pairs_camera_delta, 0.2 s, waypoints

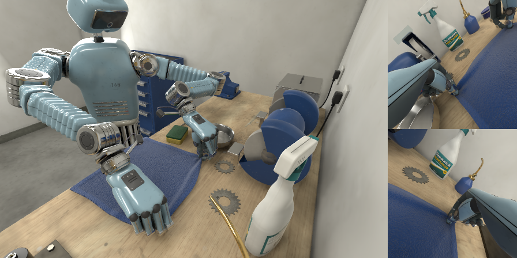R -87 227 449, -3 85 52, 76 35 -54, 0, tips 18 76 127, 19 93 128, 6 70 80, -9 62 68, -20 61 59. L 37 97 666, -3 86 52, -70 -39 60, 0, tips 18 -74 127, 19 -91 127, 7 -67 81, -9 -63 70, -21 -61 60. Camera 447, 3 -85 -52

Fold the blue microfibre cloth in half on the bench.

R: position x=+1 y=+5 z=+1 rotation rx=+0.0 ry=-0.1 rz=+0.1 thumb thumb_x=+1 thumb_y=+21 thumb_z=-9 index index_x=+4 index_y=-24 index_z=-11 middle middle_x=+1 middle_y=-1 middle_z=-4 ring ring_x=+0 ring_y=+0 ring_z=-4 little little_x=+1 little_y=+0 little_z=-3 | L: position x=+1 y=+5 z=+2 rotation rx=+0.2 ry=+0.0 rz=-0.1 thumb thumb_x=+1 thumb_y=-21 thumb_z=-11 index index_x=+5 index_y=+26 index_z=-11 middle middle_x=+1 middle_y=+1 middle_z=-4 ring ring_x=+0 ring_y=+0 ring_z=-4 little little_x=+1 little_y=+0 little_z=-4
